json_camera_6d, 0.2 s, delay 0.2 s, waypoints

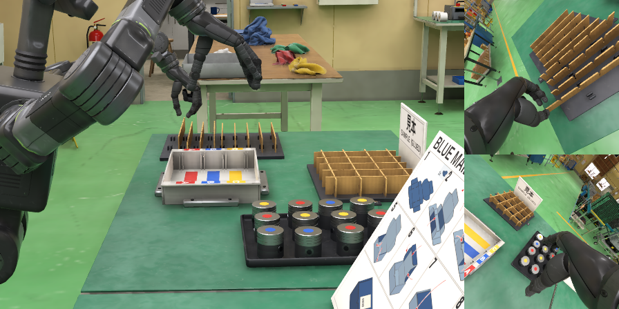R -18 -135 1333, 1 97 25, 98 -6 17, 96, tips 15 -12 123, 21 106 124, 4 106 125, -13 107 122, -28 104 102. L -144 -127 2138, -12 95 28, -99 -13 2, 14, tips 15 -32 124, 24 -61 125, 7 -61 125, -10 -40 66, -21 -39 60. Base. Camera 486, -2 -97 -26
{"right": {"position": [-0.018, -0.135, 1.333], "rotation": [-0.177, -0.248, 0.952, 0.984, -0.057, 0.168], "gripper": 0.096, "thumb": [0.015, -0.012, 0.123], "index": [0.021, 0.106, 0.124], "middle": [0.004, 0.106, 0.125], "ring": [-0.013, 0.107, 0.122], "little": [-0.028, 0.104, 0.102]}, "left": {"position": [-0.144, -0.127, 2.138], "rotation": [-0.051, 0.274, -0.960, -0.992, -0.129, 0.016], "gripper": 0.014, "thumb": [0.015, -0.032, 0.124], "index": [0.024, -0.061, 0.125], "middle": [0.007, -0.061, 0.125], "ring": [-0.010, -0.040, 0.066], "little": [-0.021, -0.039, 0.060]}, "base": [0.000, 0.000, 0.000]}

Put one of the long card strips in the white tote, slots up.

{"right": {"position": [-0.018, -0.134, 1.333], "rotation": [-0.177, -0.249, 0.952, 0.984, -0.058, 0.167], "gripper": 0.096, "thumb": [0.015, -0.012, 0.123], "index": [0.021, 0.106, 0.124], "middle": [0.004, 0.106, 0.125], "ring": [-0.013, 0.107, 0.122], "little": [-0.028, 0.104, 0.102]}, "left": {"position": [-0.144, -0.108, 2.142], "rotation": [-0.049, 0.260, -0.964, -0.990, -0.140, 0.012], "gripper": 0.014, "thumb": [0.015, -0.033, 0.124], "index": [0.024, -0.062, 0.125], "middle": [0.007, -0.061, 0.126], "ring": [-0.010, -0.040, 0.066], "little": [-0.021, -0.039, 0.059]}, "base": [0.000, 0.000, 0.000]}
